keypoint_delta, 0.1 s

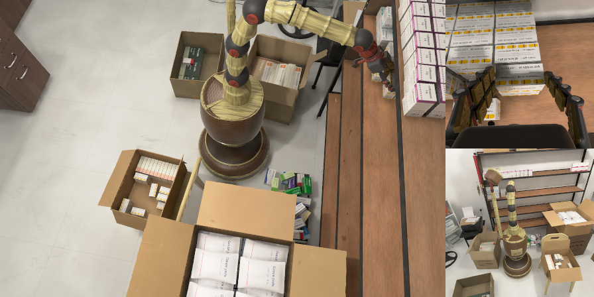R 663 1151 822, 68 72 -15, -21 0 -98, 81. Base. Camera 2323, -5 91 41, 100 5 0

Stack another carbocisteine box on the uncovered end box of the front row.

R501502500502501514496500485 B500500500
